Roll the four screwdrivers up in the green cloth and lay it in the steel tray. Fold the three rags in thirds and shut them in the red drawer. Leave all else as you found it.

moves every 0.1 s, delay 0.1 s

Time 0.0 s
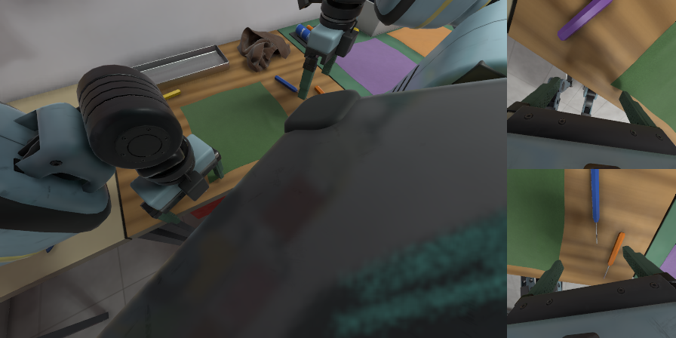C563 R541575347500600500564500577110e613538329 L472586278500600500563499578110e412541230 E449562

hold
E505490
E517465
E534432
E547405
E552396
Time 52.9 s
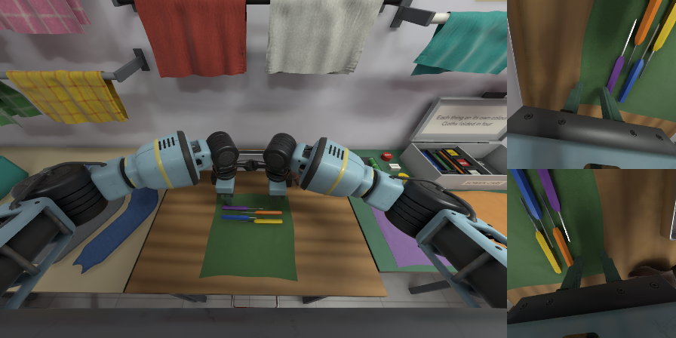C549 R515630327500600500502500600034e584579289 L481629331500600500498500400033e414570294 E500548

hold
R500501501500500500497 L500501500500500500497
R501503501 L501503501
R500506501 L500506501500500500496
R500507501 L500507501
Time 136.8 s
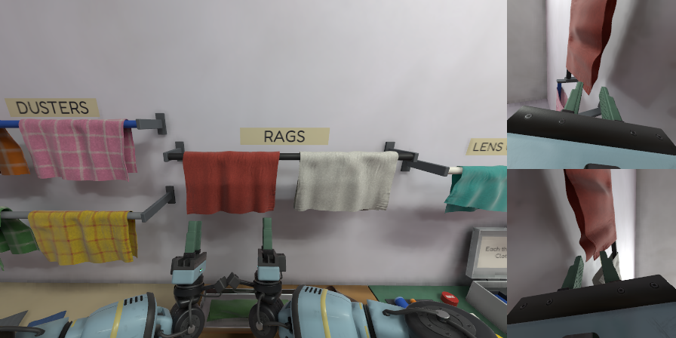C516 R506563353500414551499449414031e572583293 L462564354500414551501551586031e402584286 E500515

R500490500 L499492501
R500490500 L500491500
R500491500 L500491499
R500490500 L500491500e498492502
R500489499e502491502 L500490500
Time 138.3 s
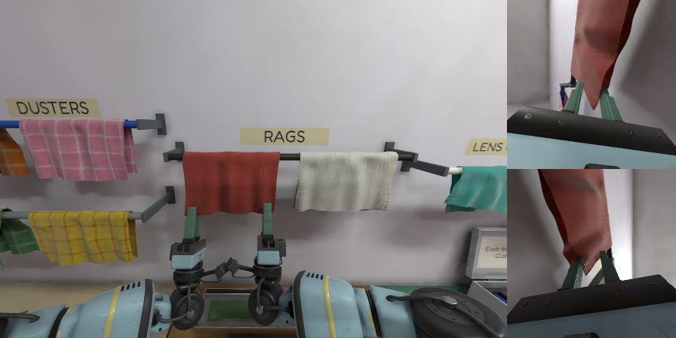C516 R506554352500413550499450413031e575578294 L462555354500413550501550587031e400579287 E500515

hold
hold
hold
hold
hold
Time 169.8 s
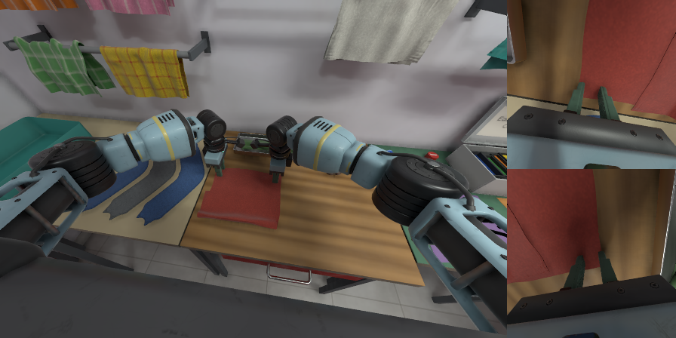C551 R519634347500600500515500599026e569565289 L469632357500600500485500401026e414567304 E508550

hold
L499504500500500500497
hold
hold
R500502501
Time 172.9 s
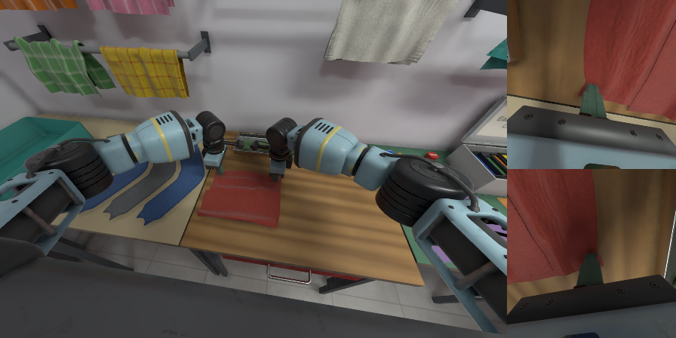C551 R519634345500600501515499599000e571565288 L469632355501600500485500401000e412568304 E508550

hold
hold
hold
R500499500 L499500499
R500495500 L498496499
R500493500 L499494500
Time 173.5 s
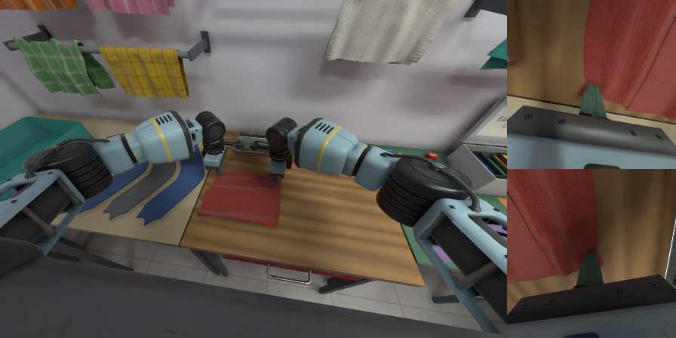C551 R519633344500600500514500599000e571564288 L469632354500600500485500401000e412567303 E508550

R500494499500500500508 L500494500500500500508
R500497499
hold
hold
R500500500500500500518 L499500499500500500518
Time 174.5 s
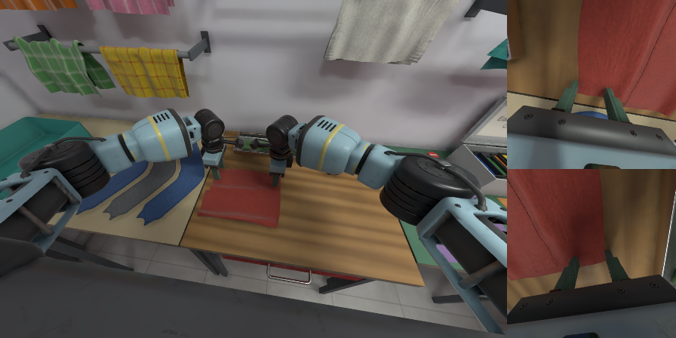C551 R519631344500600500514500599048e572564288 L469630353500600500485500401048e411567303 E508550

hold
L500500500
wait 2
R499501499 L500501499e500497501
R499503497 L501503497
R499504497 L502503497
R500504497 L501504497
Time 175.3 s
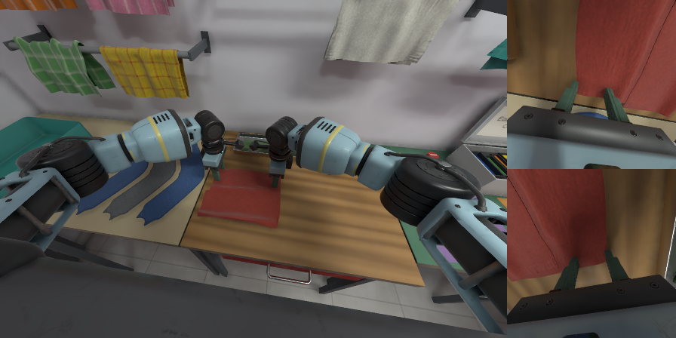C551 R518632343500600500514500599048e572564288 L469631353500600500485500401048e411566304 E508550

L501502498
hold
hold
hold
R500502500 L500502500
R500504500 L500503500
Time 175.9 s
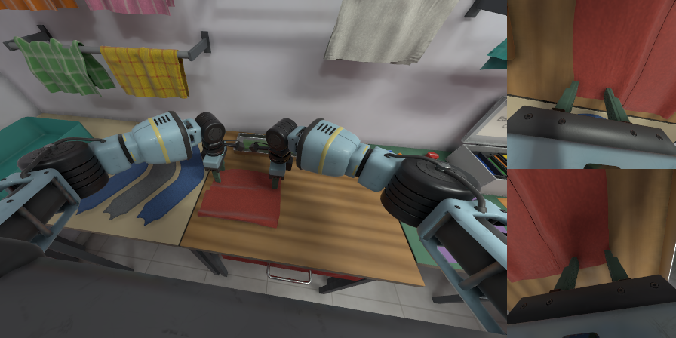C551 R518633342500600500514500599048e573565288 L469632352500600500485500401048e410567303 E508550

R500505500 L500504500
R500504500 L500504500
hold
hold
R500503500499500500494 L500504500500500500494
hold
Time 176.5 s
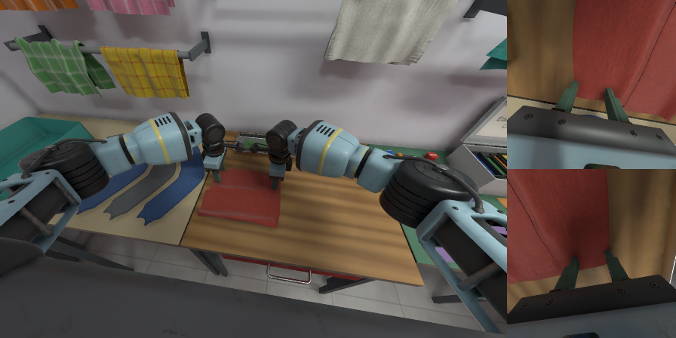C551 R518634343500600501514499599048e573565288 L469633352500600500485500401048e411567304 E508550

hold
L500504499499500501500
R500503500500500500495 L500504499499500501495
hold
hold
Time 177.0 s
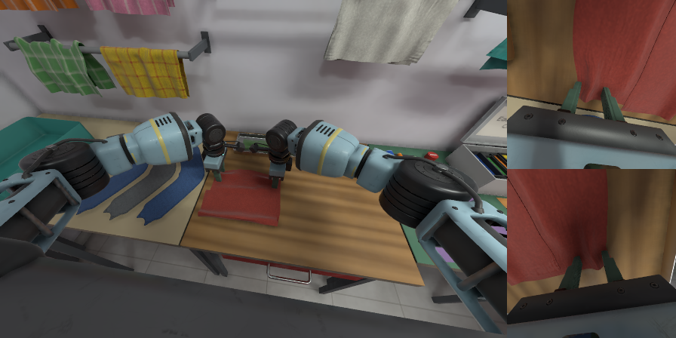C551 R518634343500600500515500599038e572565288 L469633352500600500485500401037e411567304 E508550

hold
R500503500499500500495 L499504500499500500495
hold
hold
hold
R500503500500500500495 L499504499500500500495
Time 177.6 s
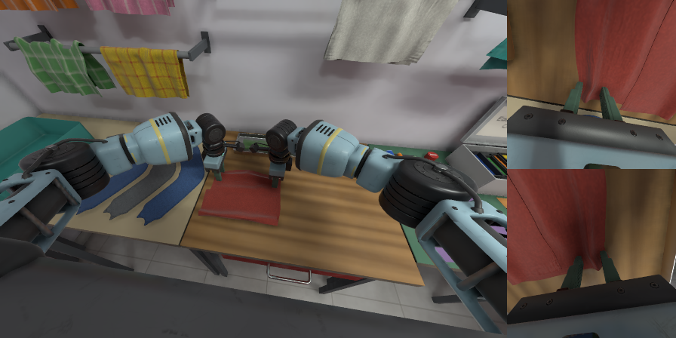C551 R518634343500600500515500599033e572565288 L469633352500600500485500401032e411567304 E508550

hold
hold
hold
R500503499499500500495 L499504500499500501495
hold
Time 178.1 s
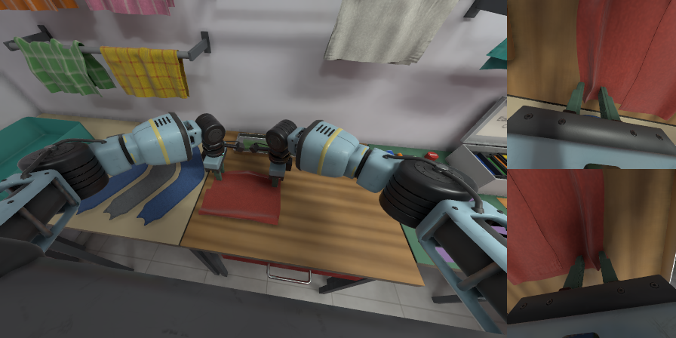C551 R518634343500600500515500599023e572565288 L469633352500600501485501401023e410567303 E508550

hold
hold
R500503500500500500495 L499504499499500500495
hold
hold
hold
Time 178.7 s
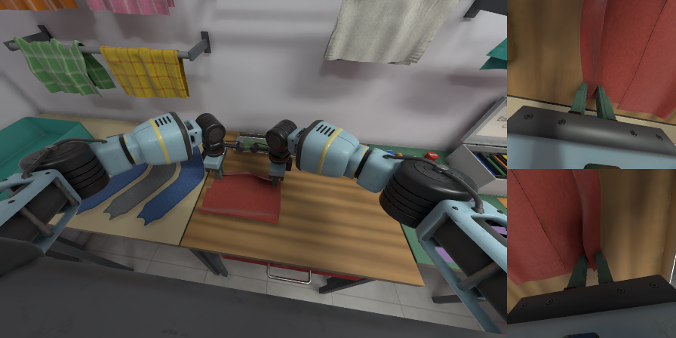C551 R518634343500600500515500599018e572565288 L469633352500600500485500401018e411567304 E508550

R500503500499500500495 L499504499500500500495
hold
hold
L500504500
R500503499500499500496 L500504500499501501496
Re501497501
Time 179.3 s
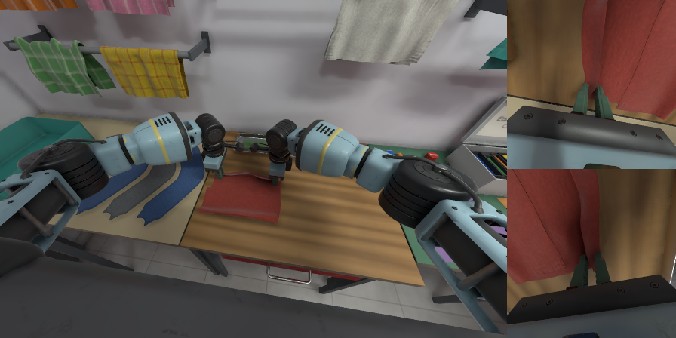C551 R518634343500600500515500599009e572566288 L469633352500600501485501401009e411567304 E508550

L499504499499500500500
hold
hold
R501503500500500500495 L499504499500500500495
hold
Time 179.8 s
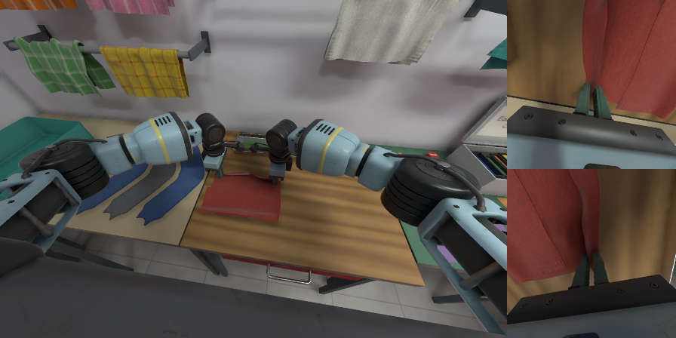C551 R518634343500600500514500599003e573564288 L469632352500600500485500401003e410567303 E508550

hold
hold
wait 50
R500498499501500499500 L499498499501500501500
R500492497502500499500 L499492498502500500500
R500488497503500499500 L499488497503500499500
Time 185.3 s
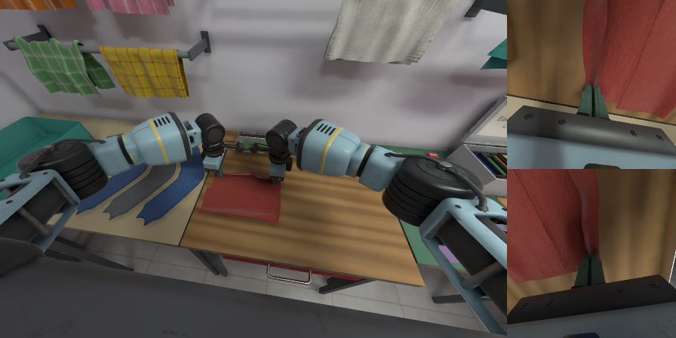C551 R518632342501600502514498599003e574563288 L469631351500600502485502401002e409567303 E508550

R500488496504500499500 L499487495504500499500
R499490495505500499500 L500488494505500500500
R499491494506500499500 L499489494506500500500
R499491493507500499500 L499490492507500499500
R498491490508500499500 L498490488507500498500
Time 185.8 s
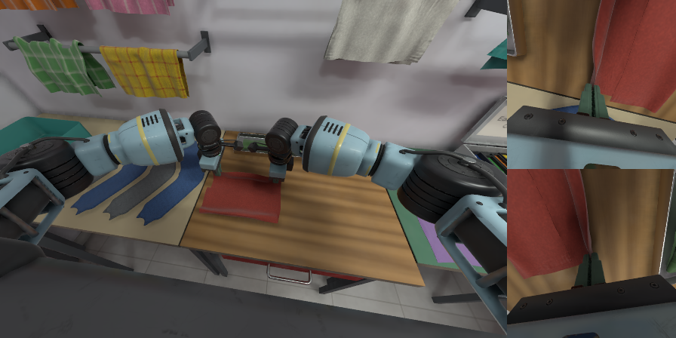C551 R518627339502599512514488598003e580560287 L469625348502599512485512402002e402565301 E508550

R498491488509500499500 L498490485508500498500
R498492487509500499500 L498491484510500499500e482495492
R498494486509500498500 L498493483510500499500
R498497486510500498500 L498496482510500499500
R498499486510500498500 L497500482509500499500
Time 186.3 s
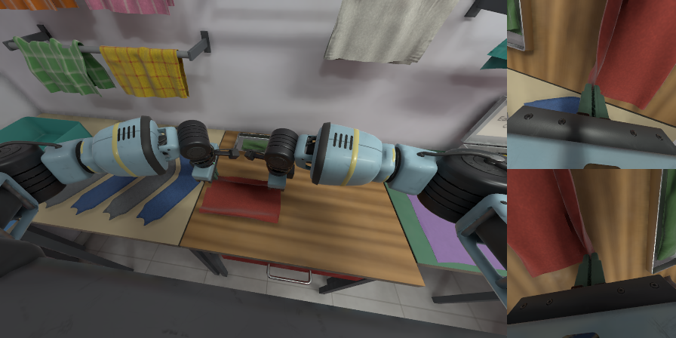C551 R517623332504596527514472595003e585558286 L468620340504596527485528405002e395563298 E508550

R498502487510500498500 L497502483510500499500
R498504487510500498500 L498504484510500498500
R499506487509500499500 L498506483510500498500
R499506488509500499500 L498507485509500499500
R499507490508500498500e498503500 L498507488508500499500
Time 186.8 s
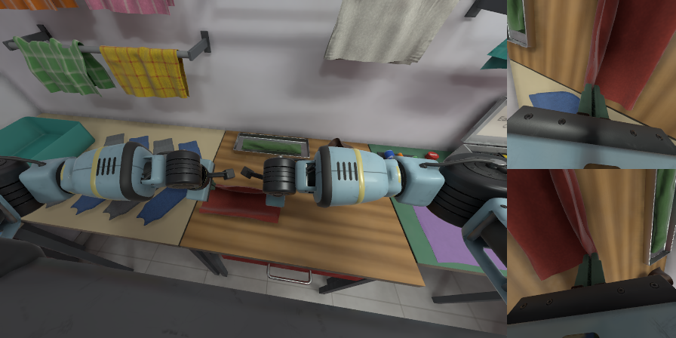C551 R516625325507589546513454588003e588561285 L466622331507588546487547413002e387567291 E508550

R498507491507500498500e495502501 L499509490506500499500
R498507493506500499500 L499510492505500499500
R499509493505500499500 L499510494505500500500
R500509494504500499500 L499511494505500500500
R500507496503500500500 L500509495
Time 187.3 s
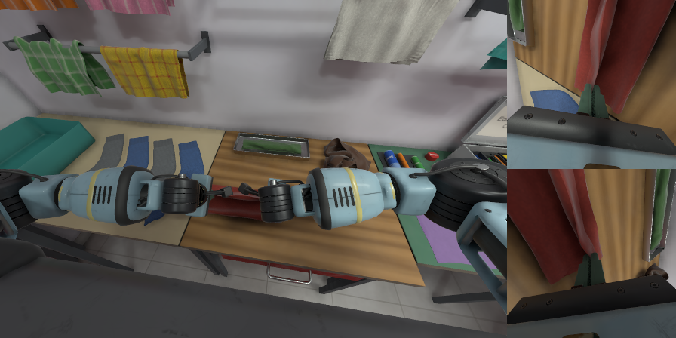C551 R515628321509583555512445583003e586562285 L465627327508584554487555417002e385570289 E508550

R499504498502500500509 L499506497502500499509
R500502500500500500500 L500502500500500500500
R500500502497500500513 L500500502497500500520
R501499504494500501500 L501499505495500501500
R501498505493500501508 L500499506493500501508
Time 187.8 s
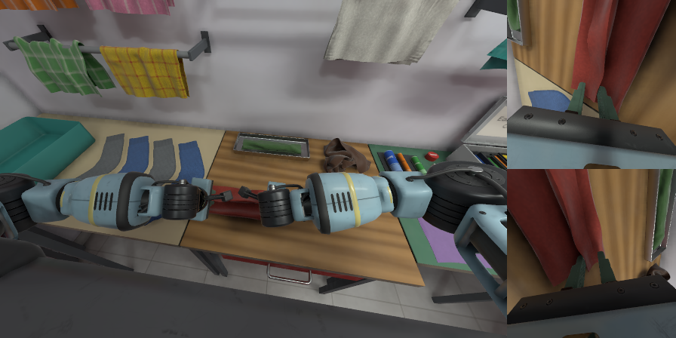C551 R515630321508584554512445583024e586564285 L465629326508584554488555417024e385572288 E508550

R501498505492500501500 L501498505491500501500
R500499504490500502500 L501498504490500501500
R500500503489500502500 L501500503490500502500
R501501502488500502500 L501502502489500502500e506492508
R500502501487500502500 L500503501487500502500
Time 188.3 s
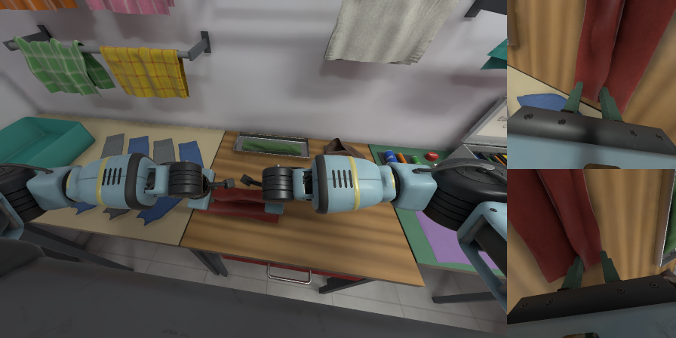C551 R515629323506592539513461591032e587562285 L466629328505592539486539409032e388569291 E508550

R500503501487500503500 L499503501486500502500
R499504500487500502500 L500503500487500501500
R500503499489500502500 L500502500489500501500
R499501497492500501500 L500501498491500501500
R500500495494500501500 L500500495493500501500
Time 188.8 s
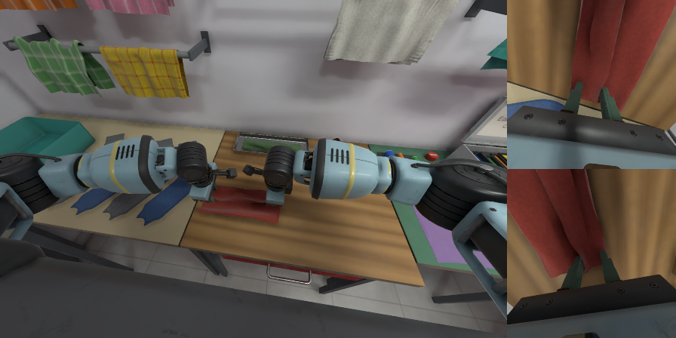C551 R515631323503598517514483597032e586563285 L466630329503598517485517403032e392567294 E508550

R498500491495500501500e501498500 L499500491495500501500
R498500488495500501500 L497500488496500501500
R498499486496500500500 L497500485496500501500
R498500484497500500500 L498500484497500500500
R498500484497500501500 L498499484497500500500
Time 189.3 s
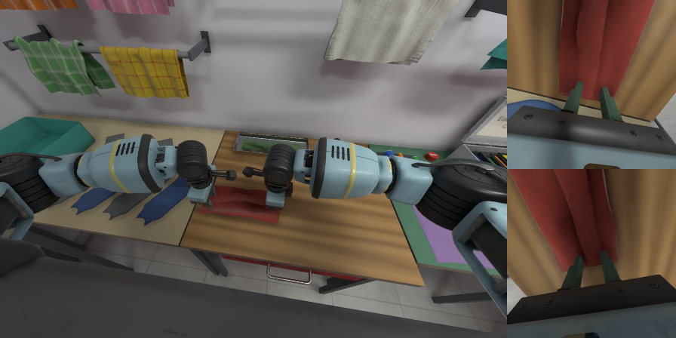C551 R515631317502600509514491599032e586563285 L465630323501600508485508402032e392567295 E508550

R498500486497500501500 L498499486497500501500
R498499488497500500500 L498499487497500501500
R498499488497500500500 L498499487497500500500
R498498488497500500500 L498498488497500500500
R498498488497500500500 L498498489497500501500
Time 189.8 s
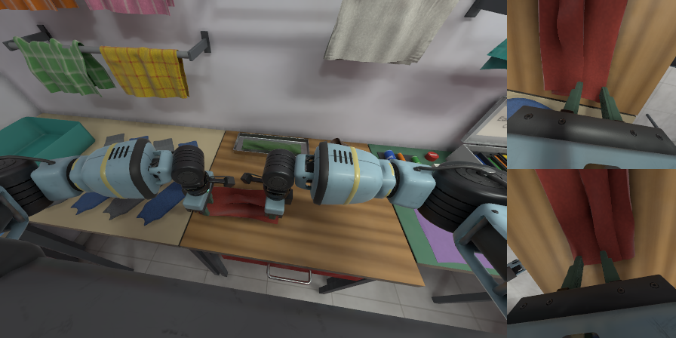C551 R513630309501600503514497599032e587564284 L464629315501600503485503401032e389567293 E508550

R499497491497500500500 L499497492
R499496494 L500496494498500500500
R499494498 L500494498
R500493500 L500493500
R500491502500500501500 L500491502
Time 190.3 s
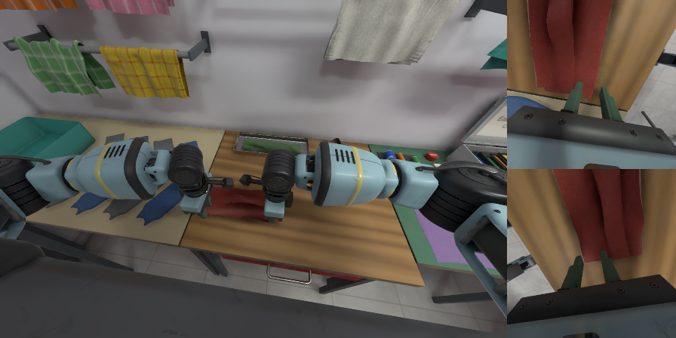C551 R513628307501600500514500599032e587564284 L463627312500600500485500401032e389566293 E508550

R500489503 L501489503
R501487505 L501487505e502491504
R501487506 L501487506
R500491504 L501492505
hold
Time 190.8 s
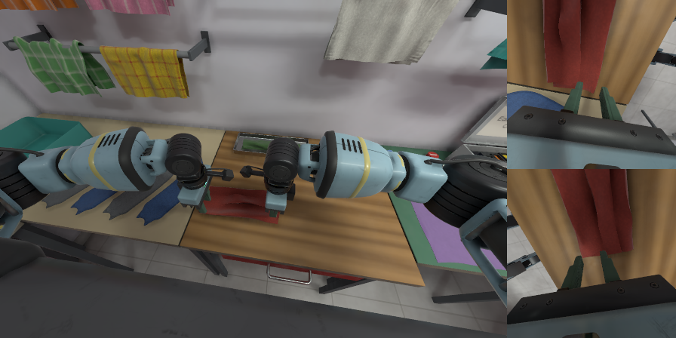C551 R513622309500600500514500599032e588561285 L464621314500600500485500401032e389563294 E508550

R500500500 L500500500
hold
R500501501500500500496 L499500500500500500496
R495502506e493497503 L498500504
R489502511500500500492 L497500508500500500495
R484503516 L495500512
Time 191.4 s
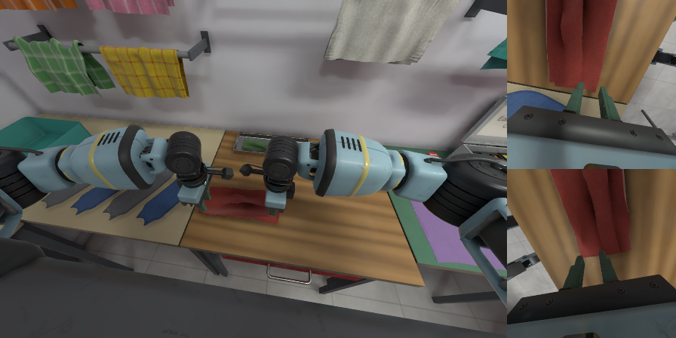C551 R512622311500600500514500599023e585559286 L463621316500600500485500401023e389562294 E508550

R481504519500500500493 L495500513500500500493
R479504521 L494500515
R478504522500500500494 L494501516500500500494
R478505522 L493501516
R478505522500500500497 L494500516500500500497
